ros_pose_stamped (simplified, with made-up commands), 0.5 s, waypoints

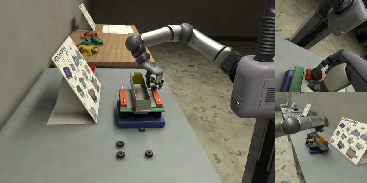R 411 -174 110, 0 0 -100, -85 52 0, 20, tips 13 17 104, 13 62 106, 5 36 62, -8 34 55. Base. Camera 617 876 522, -12 -92 -38, -99 11 4
pose: {position: {x: 0.4114, y: -0.1744, z: 0.1100}, orientation: {x: 0.487, y: -0.873, z: 0.000, w: 0.002}}
gripper: {position: 0.0197}
thumb: {thumb_x: 0.0129, thumb_y: 0.0167, thumb_z: 0.1044}
index: {index_x: 0.0131, index_y: 0.0617, index_z: 0.1055}
middle: {middle_x: 0.0049, middle_y: 0.0363, middle_z: 0.0619}
ring: {ring_x: -0.0083, ring_y: 0.0337, ring_z: 0.0554}
base: {forward: 0.0000, left: 0.0000, turn_left: 0.000}

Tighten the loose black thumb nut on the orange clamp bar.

pose: {position: {x: 0.4114, y: -0.1743, z: 0.1104}, orientation: {x: 0.432, y: -0.902, z: 0.002, w: 0.000}}
gripper: {position: 0.0101}
thumb: {thumb_x: 0.0130, thumb_y: 0.0238, thumb_z: 0.1045}
index: {index_x: 0.0131, index_y: 0.0549, index_z: 0.1056}
middle: {middle_x: 0.0048, middle_y: 0.0364, middle_z: 0.0621}
base: {forward: -0.0001, left: -0.0001, turn_left: 0.000}
